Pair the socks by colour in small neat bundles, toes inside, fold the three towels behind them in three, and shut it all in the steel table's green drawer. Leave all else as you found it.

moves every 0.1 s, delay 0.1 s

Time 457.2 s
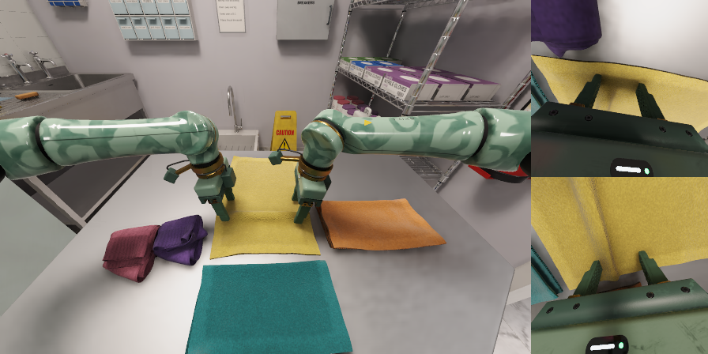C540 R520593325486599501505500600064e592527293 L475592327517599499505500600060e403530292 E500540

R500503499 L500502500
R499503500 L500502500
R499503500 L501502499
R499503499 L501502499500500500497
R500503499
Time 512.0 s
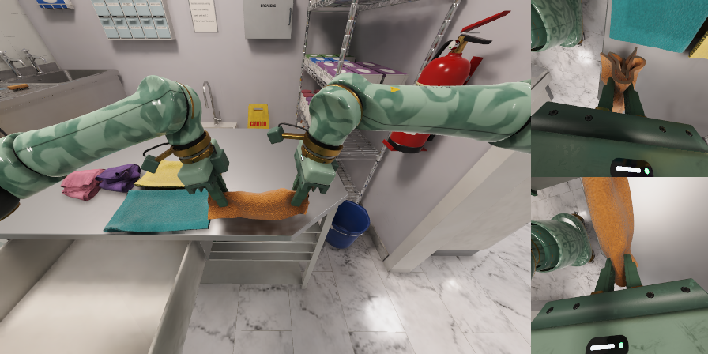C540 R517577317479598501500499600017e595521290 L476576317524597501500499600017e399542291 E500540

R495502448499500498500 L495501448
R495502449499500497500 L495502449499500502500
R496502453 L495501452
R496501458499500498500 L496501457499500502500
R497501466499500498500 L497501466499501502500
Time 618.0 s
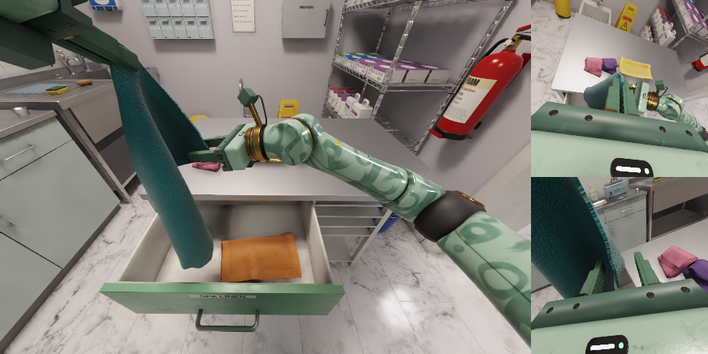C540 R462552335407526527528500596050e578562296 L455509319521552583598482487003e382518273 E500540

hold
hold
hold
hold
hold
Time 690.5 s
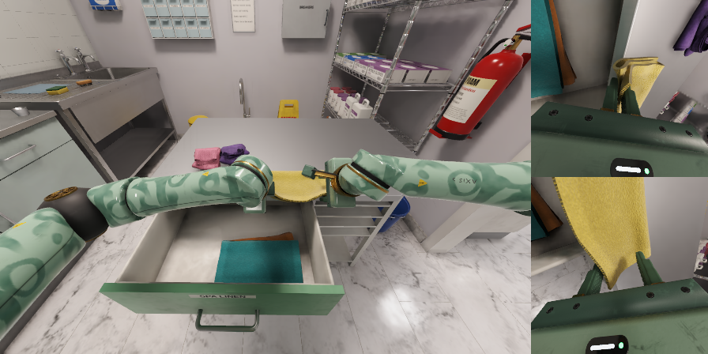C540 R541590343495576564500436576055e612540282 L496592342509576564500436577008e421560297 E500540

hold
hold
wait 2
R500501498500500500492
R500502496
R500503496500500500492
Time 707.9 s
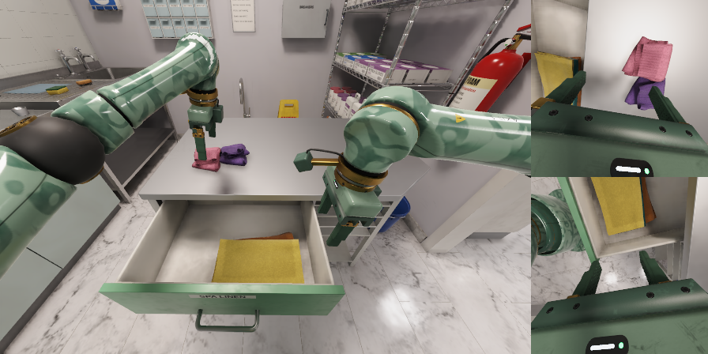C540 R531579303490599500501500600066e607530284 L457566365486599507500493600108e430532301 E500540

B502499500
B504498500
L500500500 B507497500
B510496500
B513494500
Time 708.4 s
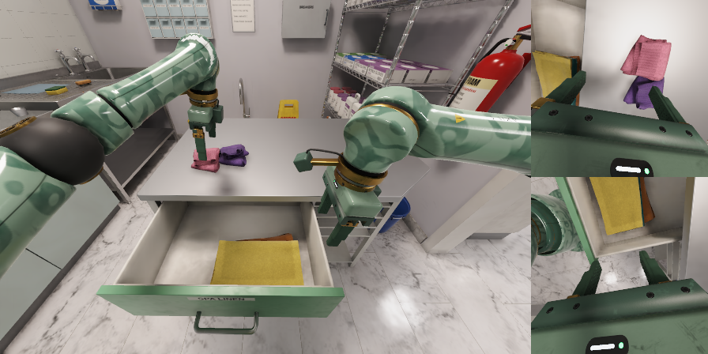C540 R531579303490599500501500600066e607530284 L457566365486599507500493600108e430532301 E500540

B516493500
B517493500
B518493500
B519492501
B519491501
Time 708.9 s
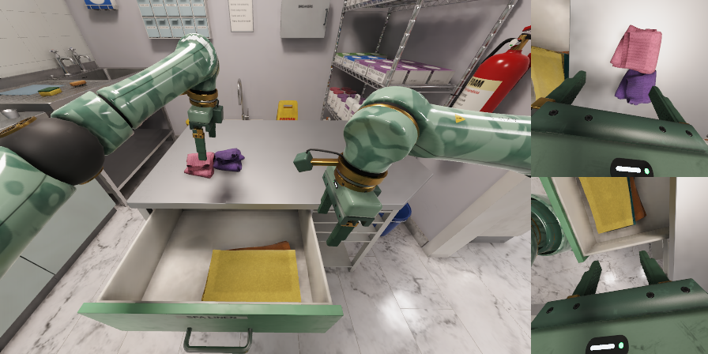C540 R531579303490599500501500600066e607530284 L457566365486599507500493600108e430532301 E500540

B518492500
R500499499 B517493500
B516493500
B514494500
B511495500
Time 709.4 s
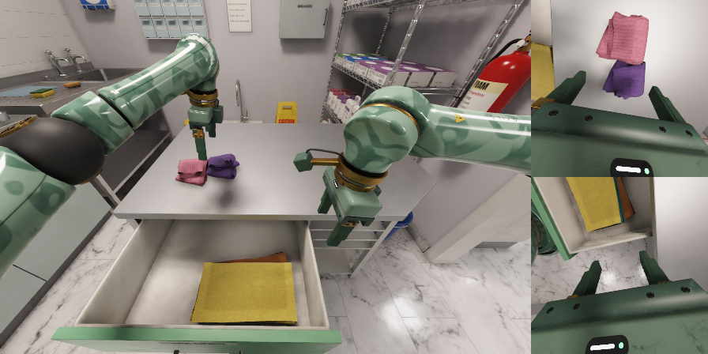C540 R531579303490599500501500600066e607530284 L457566365486599507500493600108e430532301 E500540

B508496500
B505498500
hold
hold
hold
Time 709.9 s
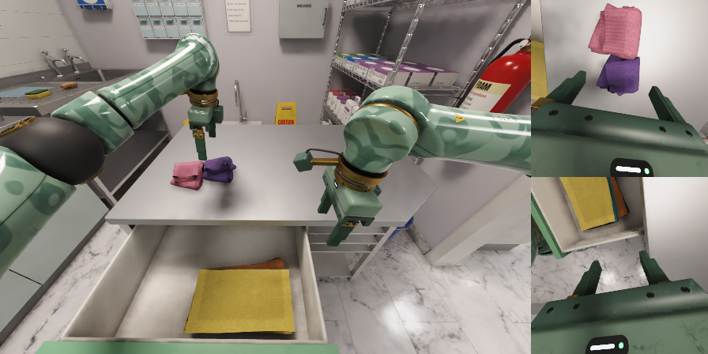C540 R531579303490599500501500600066e607530284 L457566365486599507500493600108e430532300 E500540

hold
hold
hold
hold
L502510505498500500500
L504522510497500500500
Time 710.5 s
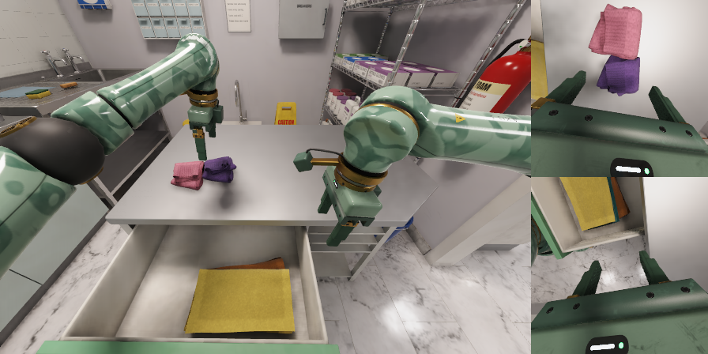C540 R531579303490599500501500600066e607530284 L457567365486599507500493600108e430532301 E500540

L505529509496500500500
L503529506497500500500
L502529503
L501528501
L500517501
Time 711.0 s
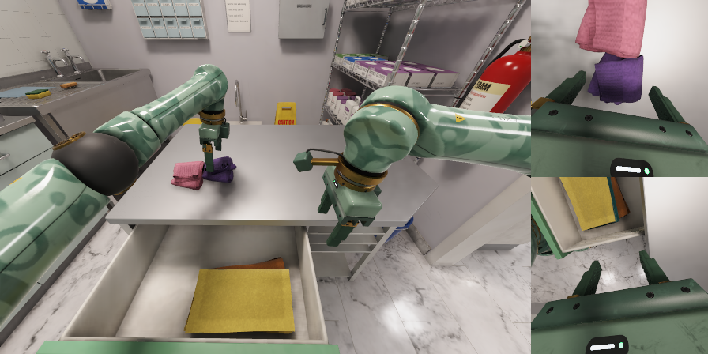C540 R531579303490599500501500600066e607530284 L459582369486599502500498600108e440538302 E500540

L500506500
hold
hold
L500505500
L500510500
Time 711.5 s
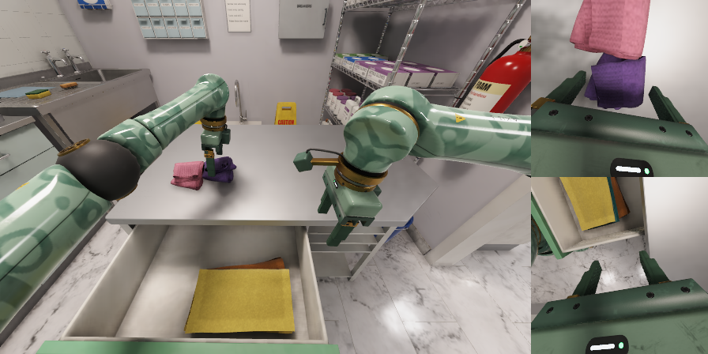C540 R531579303490599500501500600066e607530284 L459585369486599502500498600108e439541302 E500540

L500513499
L499512499
L499512500
L499512500
L500508500
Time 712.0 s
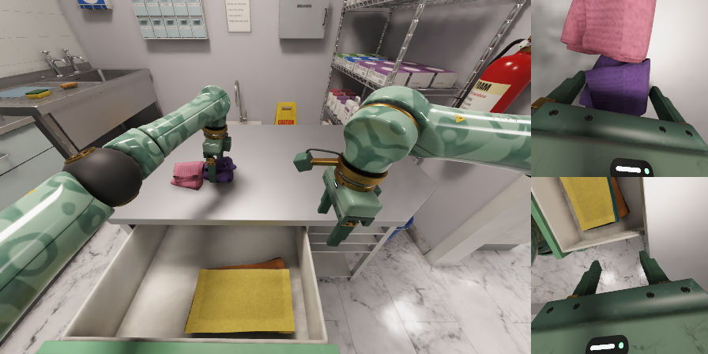C540 R531579303490599500501500600066e607530284 L459592369486599502500498600108e438544302 E500540

hold
hold
hold
L500499499500500500497
hold
L500499499500500500497
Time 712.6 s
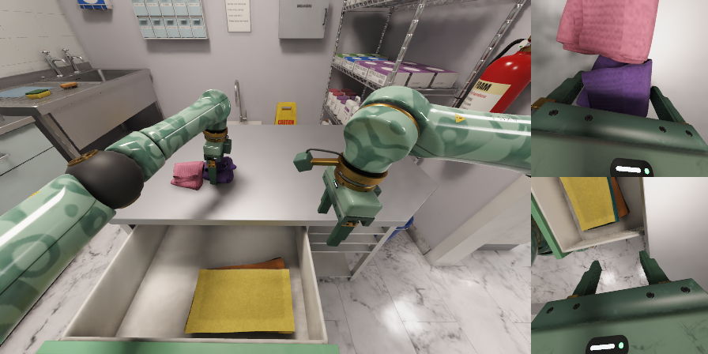C540 R531579303490599500501500600066e607530284 L459593369486599502500498600105e439545302 E500540

hold
L500499500500500500497
hold
L500499499500500500497
hold
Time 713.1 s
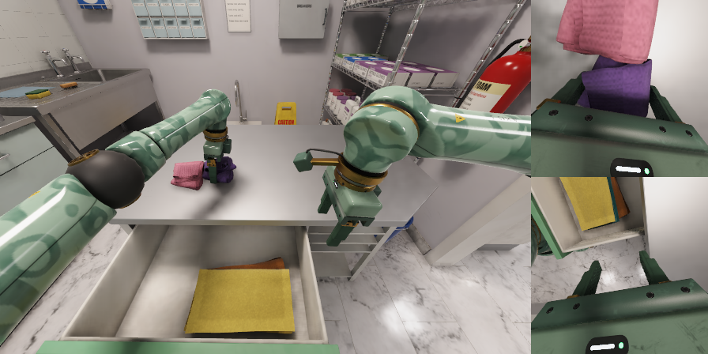C540 R531579303490599500501500600066e607530284 L459593369486599502500498600099e439545302 E500540

L500500499500500500497
hold
L500499500
L500499500500500500497
hold
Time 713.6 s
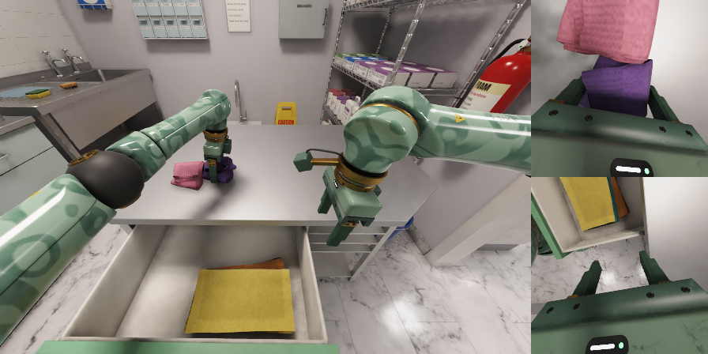C540 R531579303490599500501500600066e607530284 L459593369486599502500498600093e439545302 E500540

L500499499500500500497
hold
L500499499500500500497
hold
L500499500500500500497
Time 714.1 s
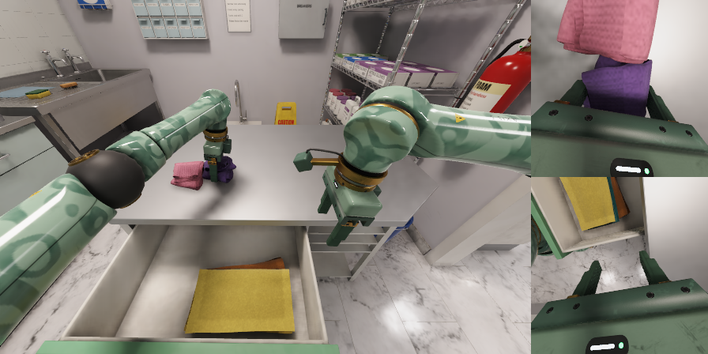C540 R531579303490599500501500600066e607530284 L459593369486599502500498600084e439545302 E500540

hold
L500499499500500500497
hold
L499500499500500500497
hold
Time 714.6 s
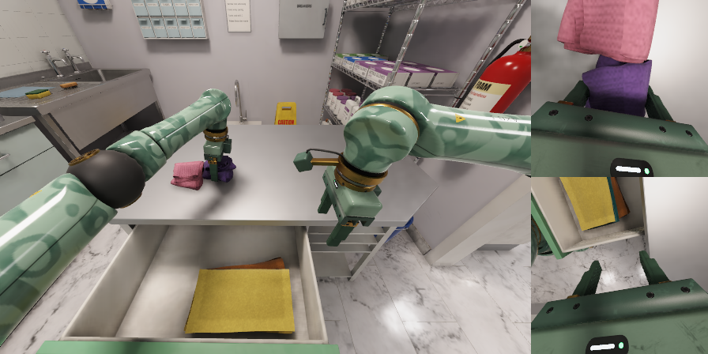C540 R531579303490599500501500600066e607530284 L459593369486599501500499600079e439545302 E500540

hold
L500499500500500500497
hold
L500499499500500500497
L500500499
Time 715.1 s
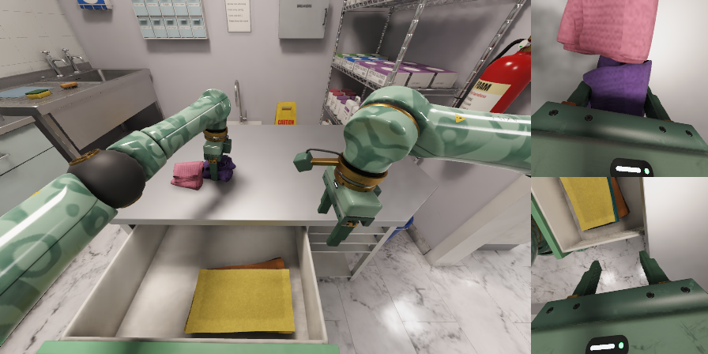C540 R531579303490599500501500600066e607530284 L459593369486599501500499600073e439545302 E500540

hold
hold
L500499499500500500497
hold
L500499500501500500497
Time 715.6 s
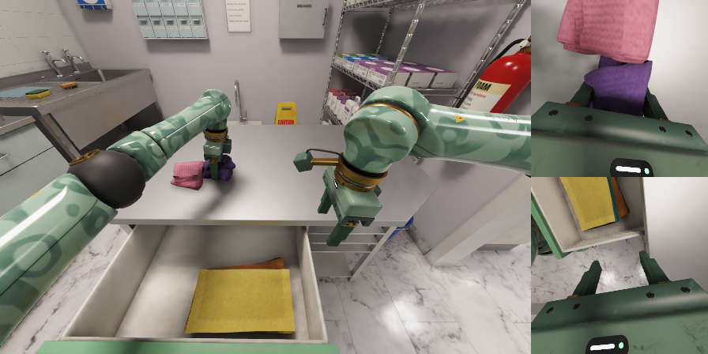C540 R531579303490599500501500600066e607530284 L459593369486599501500499600067e439545302 E500540

hold
L500500499500500500497
hold
hold
hold
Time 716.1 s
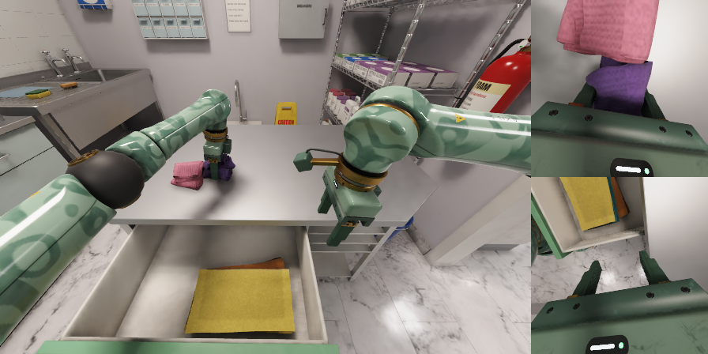C540 R531579303490599500501500600066e607530284 L459593369486599502500498600062e439545302 E500540

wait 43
L500499500500500500497
hold
L500499499500500500497
hold
L499500499500500500497
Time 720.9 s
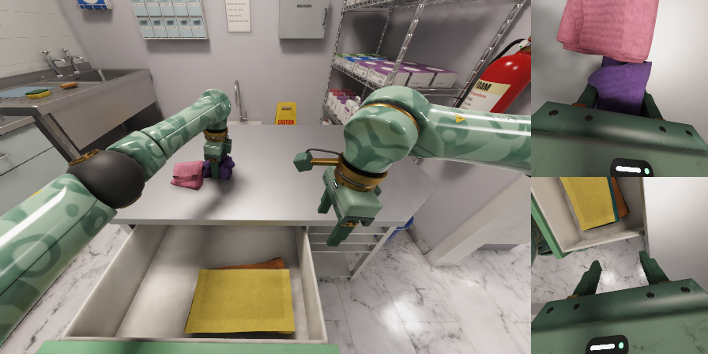C540 R531579303490599500501500600066e607530284 L459593369486599502500498600056e439545302 E500540

hold
L500499500
L500499500500500500497
hold
L500499499500500500497
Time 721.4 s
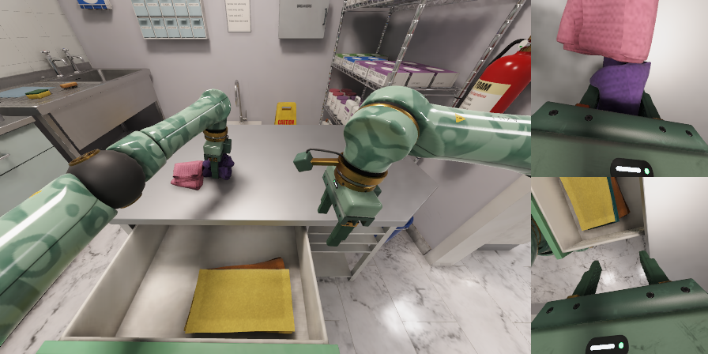C540 R531579303490599500501500600066e607530284 L459593369486599502500498600050e439545302 E500540

hold
L500499499500500500497
hold
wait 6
L506500499
L511499498
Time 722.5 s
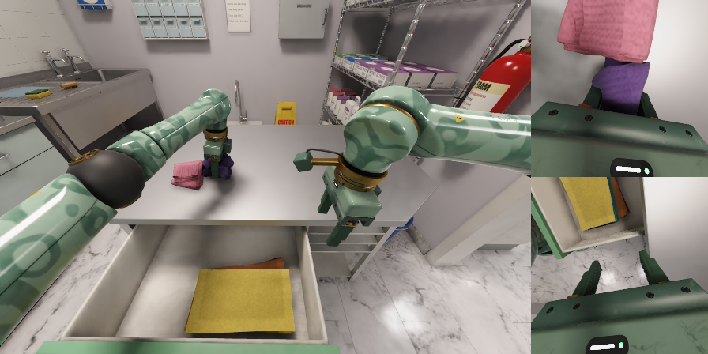C540 R531579303490599500501500600066e607530284 L459593369486599501500499600045e439545302 E500540

L513496497
L510493496
L507489496
L505485496
L503484496
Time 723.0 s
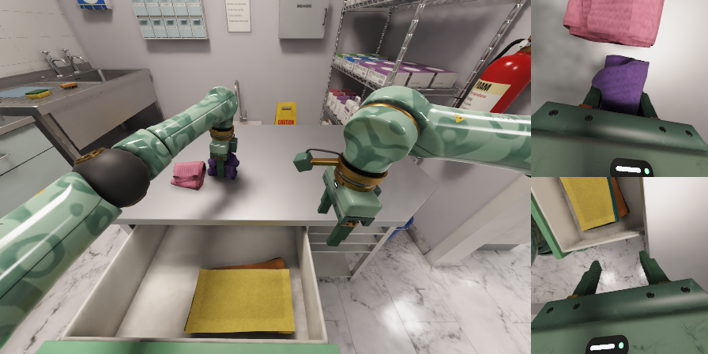C540 R531579303490599500501500600066e607530284 L464591368486599502500498600045e442544302 E500540

L501486496500501501500
L500491497
L500496499500500500500
hold
hold
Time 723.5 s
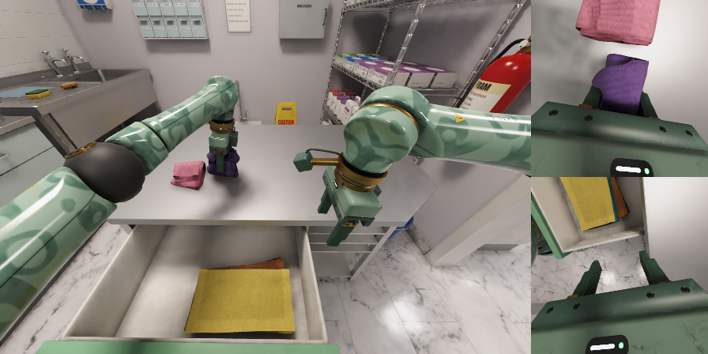C540 R531579303490599500501500600066e607530284 L465585367486599502501498600045e441542302 E500540

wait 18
L500499499500500500497
hold
hold
L500499499501500500497
hold
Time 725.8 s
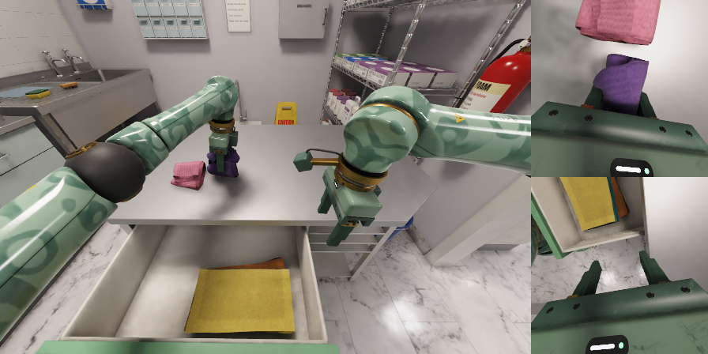C540 R531579303490599500501500600066e607530284 L465585367486599502501499600042e441542302 E500540

L499500499500500500500
L499500500500500500497
L500499500
L500499499500500500497
L500499499
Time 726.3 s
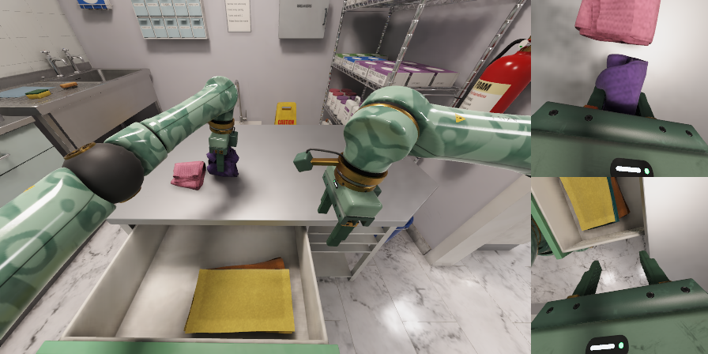C540 R531579303490599500501500600066e607530284 L465586367486599502501498600037e440542302 E500540

L500499499500500500497
hold
hold
hold
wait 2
L500497491
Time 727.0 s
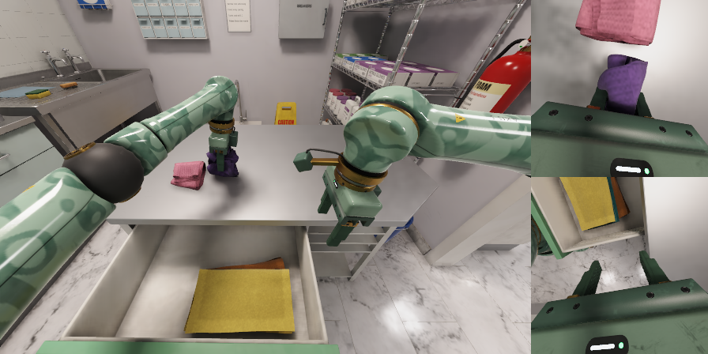C540 R531579303490599500501500600066e607530284 L465586367486599502501498600032e440542302 E500540

L500495482
L499493473501500500500e464499498
L499492468
L498493465501500501500
L498494465
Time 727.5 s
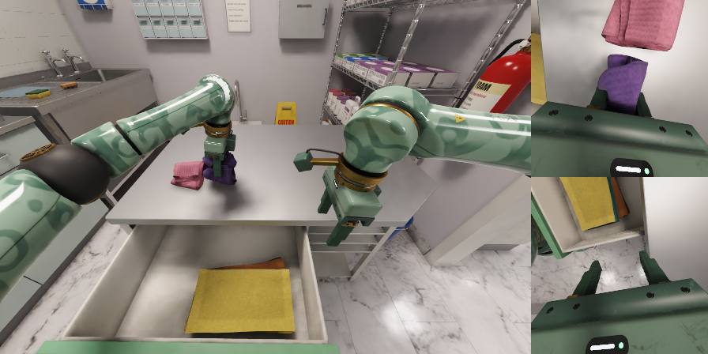C540 R531579303490599500501500600066e607530284 L464583355486599504501496600032e426542301 E500540

L498495465500499501500
L498496465
L497497466500500500500
L495498467500500500500
L491499467501500501500
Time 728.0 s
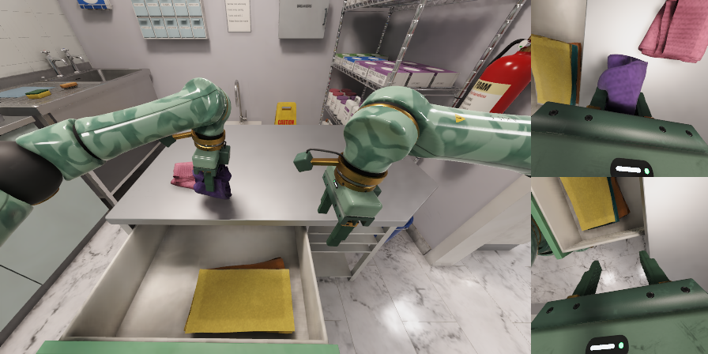C540 R531579303490599500501500600066e607530284 L463581338484599506500494600032e412539297 E500540

L488500466501500501500
L484501466501500501500
L481501467501499501500e474499486
L479501468501499501500
L478502469501500501500
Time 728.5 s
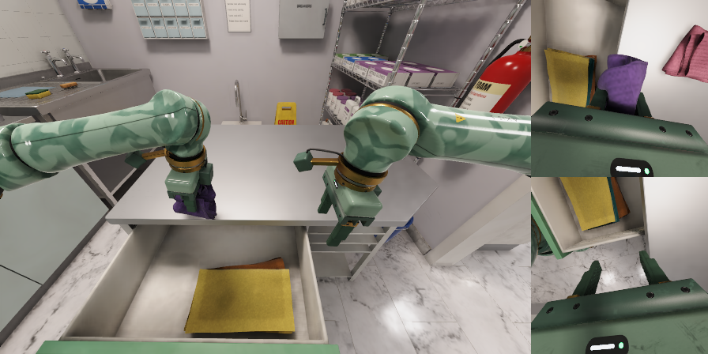C540 R531579302490599500501500600066e607530284 L455581321483598509500491600032e399536291 E500540

L478502471501500501500
L478502473501500502500
L479504477502500502500
L480507480502500501500
L480514481503500501500
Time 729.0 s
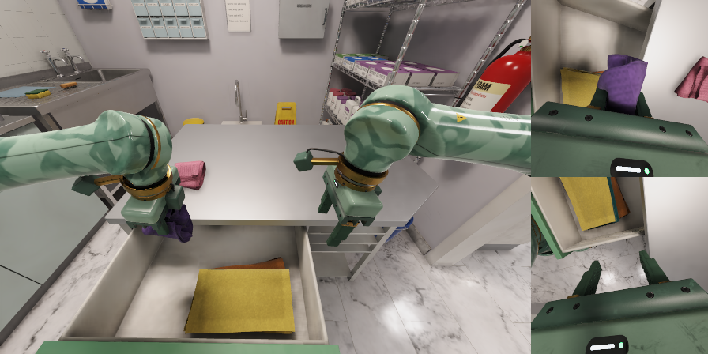C540 R531579302490599500501500600066e607530284 L444583308481597513500487599032e387536281 E500540

L480520482504500501500
L482527484504499501500
L484531488504499501500
L489532493504500501500
L494531497505500501500
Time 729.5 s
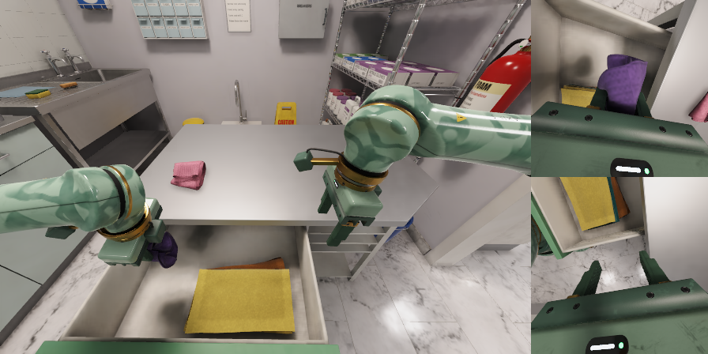C540 R531579302490599500501500600066e607530284 L435596300479596519500480598032e377544271 E500540

L497531500506500500500e497526490
L498531502507500500500
L498530504506500500500
L499527506506500500500
L500522506505500500500
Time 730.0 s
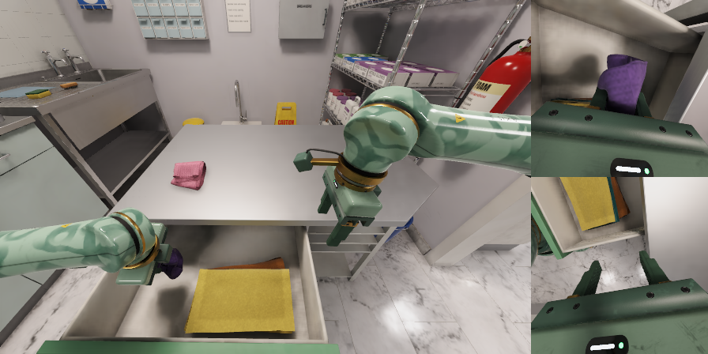C540 R531579303490599500501500600066e607530284 L433613302479593529500470596032e376557267 E500540

L500517505504501500500
L500509503
hold
hold
hold
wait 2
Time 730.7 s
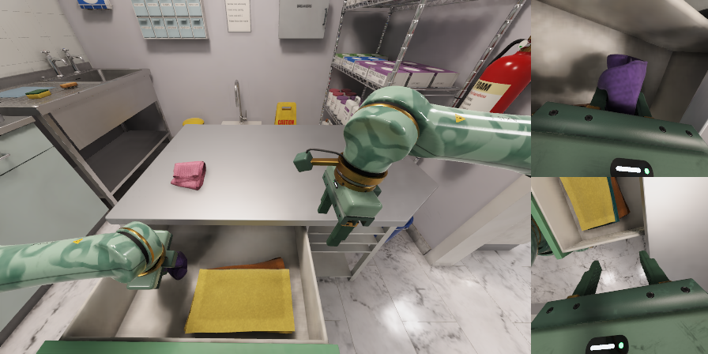C540 R531579303490599500501500600066e607530284 L433619304479592533501466594032e376561265 E500540

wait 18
L500500500
L499502501
L499503502
L499504502501500500500
L499504502
L499505503
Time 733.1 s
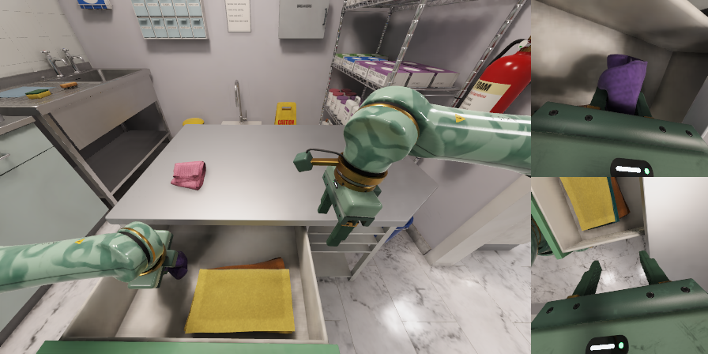C540 R531579303490599500501500600066e607530284 L433620305479592534501466594032e376562265 E500540

L499504503
L499504503501500500500
L499504503
L499505502
L499505502
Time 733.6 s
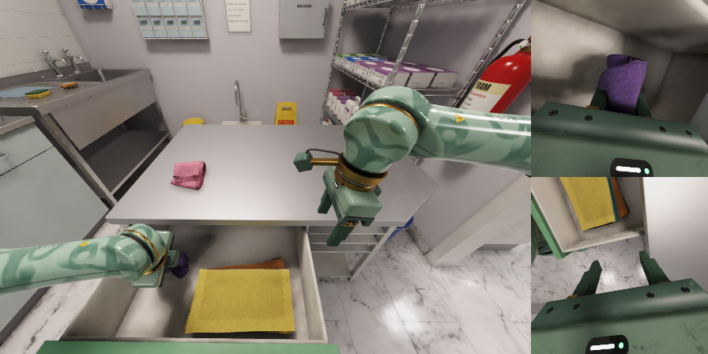C540 R531579303490599500501500600066e607530284 L432623306479591535501465594032e376563264 E500540

L499504503501500500500
L499504503
L499504503
L499505502
L500504502501500500500
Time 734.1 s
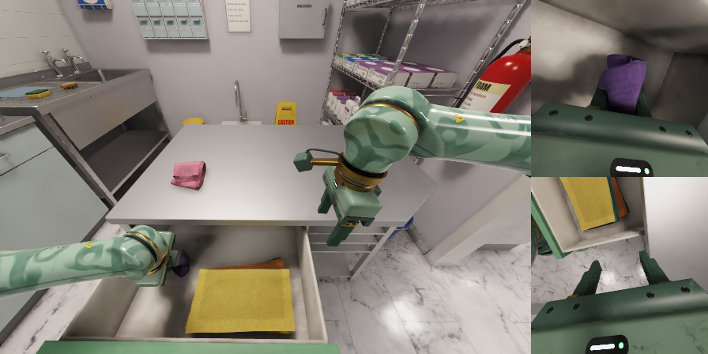C540 R531579303490599500501500600066e607530284 L432626308479591535501464593032e376564264 E500540

L500504502
L499504503
L499505503
L499505503501499499500
L500504502
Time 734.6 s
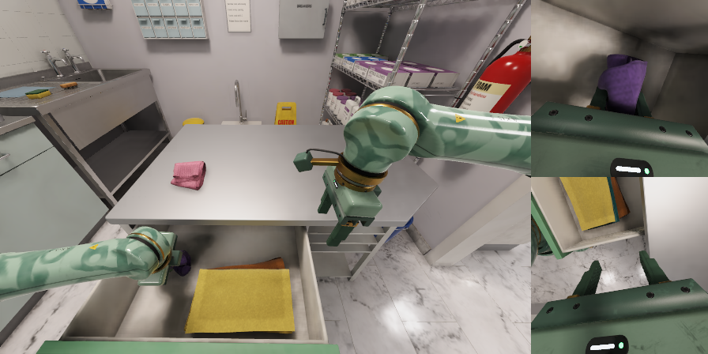C540 R531579303490599500501500600066e607530284 L431628310479591536500463593032e377566264 E500540

L500504502501500500500
L500504503
L499505503
L499505503
L500504502
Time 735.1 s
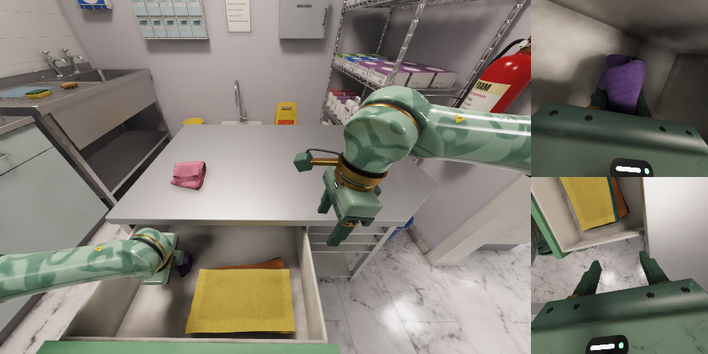C540 R531579303490599500501500600066e607530284 L431631311479591537500462593032e377567264 E500540

L500504502
L500505502
L499505502
L499504502
L500504502
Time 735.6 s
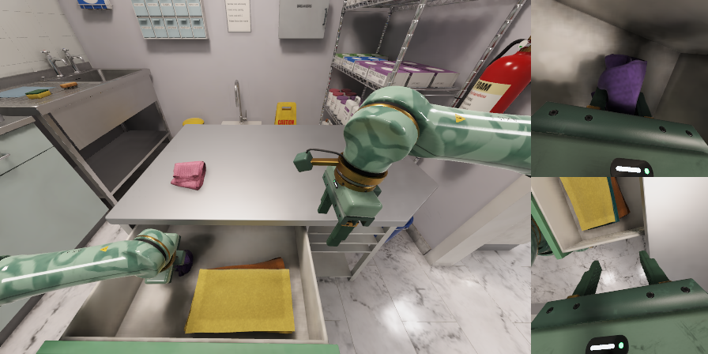C540 R531579303490599500501500600066e607530284 L431634313479591537500462593032e378568264 E500540

L500504502
hold
hold
hold
hold
L500499500500500500508
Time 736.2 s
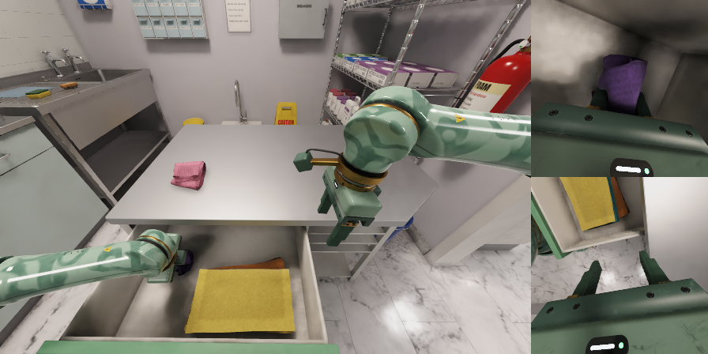C540 R531579303490599500501500600066e607530284 L431635314479591537500462593032e378569264 E500540

L500498500500500500517
hold
L500498499500500500508
L500498499
L500497499501500500508
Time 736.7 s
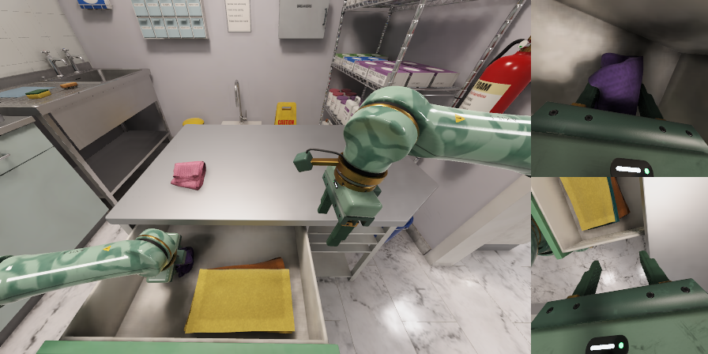C540 R531579303490599500501500600066e607530284 L431635314479591537500462593057e378569264 E500540

hold
L500498499500500500508
L500498500500500500500
L500498500501500500509
L500498499
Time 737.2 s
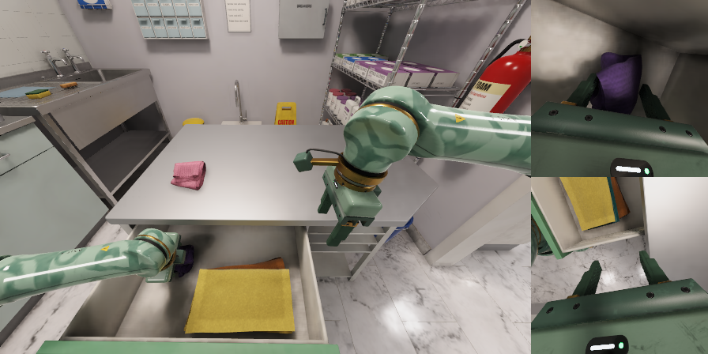C540 R531579303490599500501500600066e607530284 L431634314479590538500462592082e378568264 E500540

L500498499500500500508
hold
L500498500500500500508
hold
L500498499
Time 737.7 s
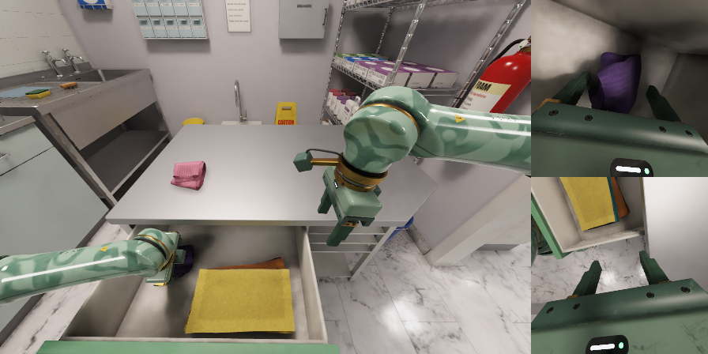C540 R531579303490599500501500600066e607530284 L431633314479590538500461592098e378568264 E500540

hold
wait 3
L501498499
L501492497
L501484493501500500504
L501476490
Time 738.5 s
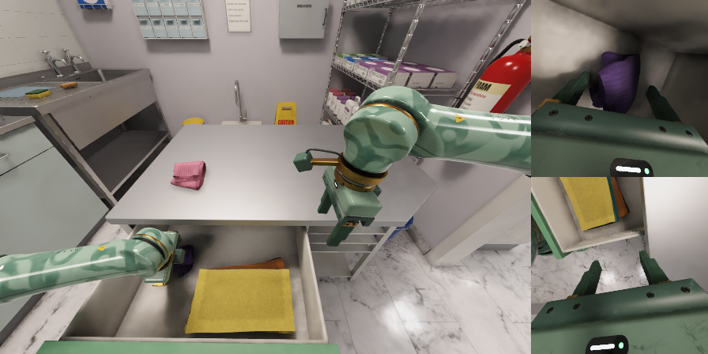C540 R531579303490599500501500600066e607530284 L431631313479590538500461592100e377567264 E500540

L502471488
L502469487499500500500
L503469487498500500505
L504469486496500501500
L504469486493500501500
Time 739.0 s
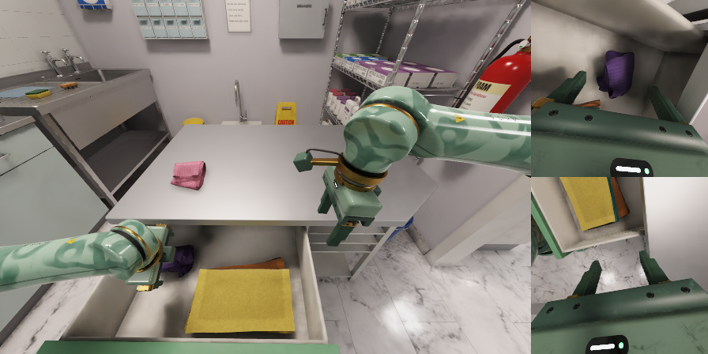C540 R531579303490599500501500600066e607530284 L432616306480591537500462592107e375561263 E500540

L504471486492501500500
L504475488493500500503
L504480490495500500500
L504485493496500501500
L502491496
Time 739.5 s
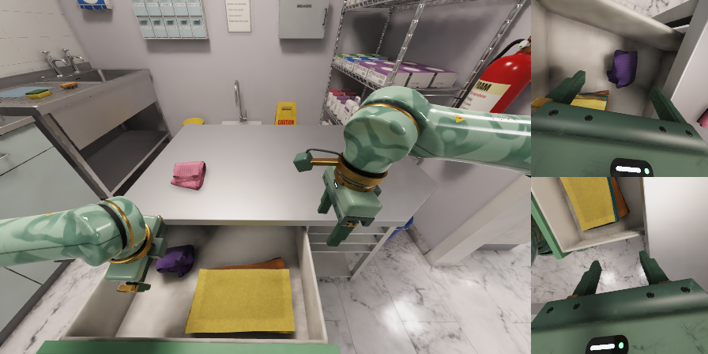C540 R531579303490599500501500600066e607530284 L434603300480594528501472596110e375553267 E500540

L501497499499500500500
hold
hold
L500487501498500500500
L501474503496499500500
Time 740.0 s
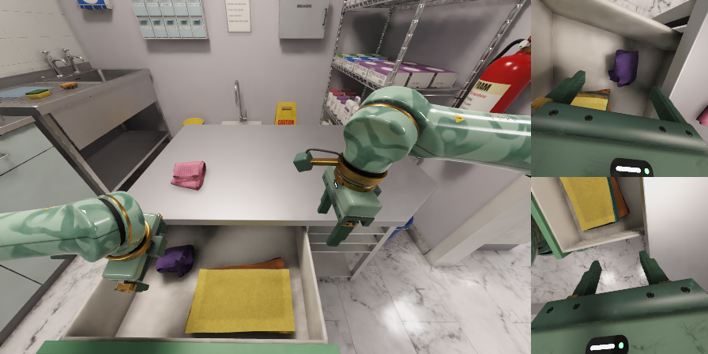C540 R531579303490599500501500600066e607530284 L435601299479594526501474597110e376551268 E500540

L501464507495499500500
L501461511494500500500
L501465517494500500500
L501471524495500500500
L500475532496500500500
